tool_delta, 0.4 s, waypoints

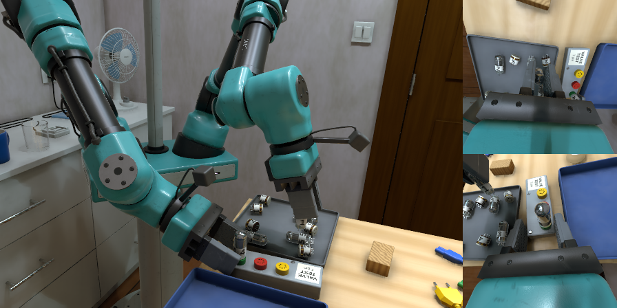R 19 330 474, 87 41 -28, -30 0 -95, 49. L 138 278 530, 32 94 -14, -43 1 -90, 18. Camera 1253, 1 34 94, 100 -4 0

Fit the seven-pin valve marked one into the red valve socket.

R500500500500500500490 L459566474486503534482
